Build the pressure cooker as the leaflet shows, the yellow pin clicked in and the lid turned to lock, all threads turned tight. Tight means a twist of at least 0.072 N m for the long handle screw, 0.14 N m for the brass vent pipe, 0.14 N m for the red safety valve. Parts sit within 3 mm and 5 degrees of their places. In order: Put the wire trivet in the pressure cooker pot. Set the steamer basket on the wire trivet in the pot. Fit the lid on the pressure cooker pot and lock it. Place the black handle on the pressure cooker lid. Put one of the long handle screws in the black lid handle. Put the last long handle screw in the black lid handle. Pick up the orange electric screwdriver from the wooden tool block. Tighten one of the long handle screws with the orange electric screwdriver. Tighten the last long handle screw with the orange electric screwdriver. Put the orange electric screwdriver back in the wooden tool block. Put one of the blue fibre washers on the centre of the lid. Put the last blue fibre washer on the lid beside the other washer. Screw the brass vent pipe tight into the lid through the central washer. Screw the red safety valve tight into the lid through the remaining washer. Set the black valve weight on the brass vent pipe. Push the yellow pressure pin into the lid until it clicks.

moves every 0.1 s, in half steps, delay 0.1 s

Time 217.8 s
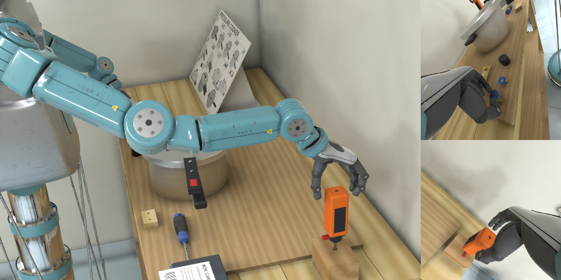C527 R552683546498600501598501522066t515506624i522588626m504587626e459632528 L416731729500600500416500555008t517470607i518438609m506456568e348639723

R442452534t500506500i499497500m500498499 L527428460m500500497
R417482550t500502500i499499500 L539432440
R407498557m500499500 L549442427
R407506560t500505500i500497500m500498500 L555448422
R409510559500502503500t500502500i500496500m500496500 L555452419
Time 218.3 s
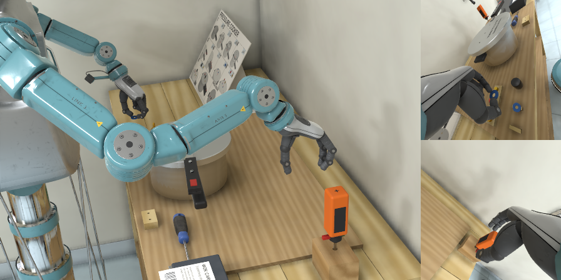C527 R534674557499600501598500522062t515509624i521586626m504586625e450638516 L426714715500600500416500555008t517470607i518438609m506456565e346629728

R409512559t500503500 L556452416e532502502
R409516559501502502500t500502500i500499500m500499500 L556452416
R410522557500502500500t500507500i500497500m500498500 L557454418
R412526556500504500500t500501500i500499500m500499500 L556458416
R410528557500504500500t500498500 L557466415
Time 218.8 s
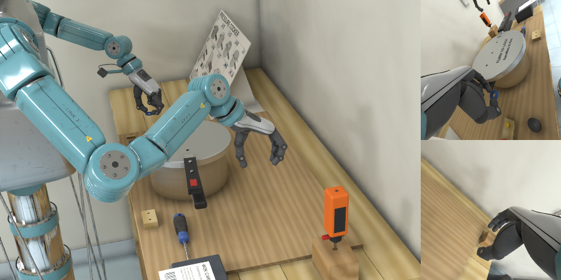C527 R510679572500600501598500520052t516515625i521582626m505582625e441646512 L441702693500600500416500555008t517470607i518438609m506456565e355631728

R410528555500506500500 L560478412
R412530556498506501500 L561490410
R413530555498504501500 L561496410
R415528554500504500500 L559498414
R421526549500504500500 L555498419
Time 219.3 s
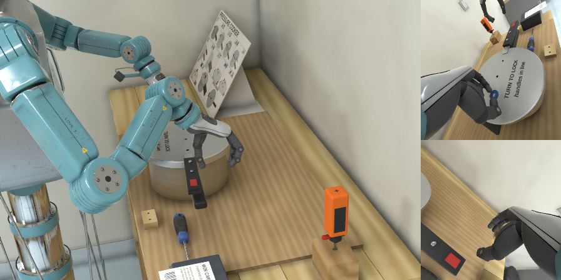C527 R486686587500600501599500515054t515512624i521581626m505582625e432656518 L457697669500600500416500555008t517470607i518438609m506456565e372642719

R435522540500504500500 L545500432
R453516531e485516523 L532504451
R470510520498502501500e493508513 L519506472
R488504510 L508504488
R497502503
